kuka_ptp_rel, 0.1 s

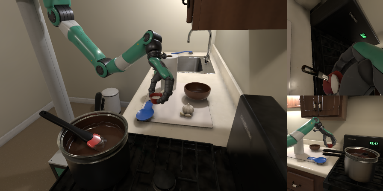R joints 17 41 85 -33 -94 3, 722 -324 1083, -27 -33 -91, 77 -64 0, 48, tips 22 22 153, 30 90 155, 6 91 154. Camera 832 -959 1445, -23 85 -48, 97 24 -5

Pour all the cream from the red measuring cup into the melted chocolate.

PTP_REL {A1 1.66, A2 1.25, A3 -0.06, A4 0.19, A5 -0.88, A6 -0.59}
GRIP(33.3)
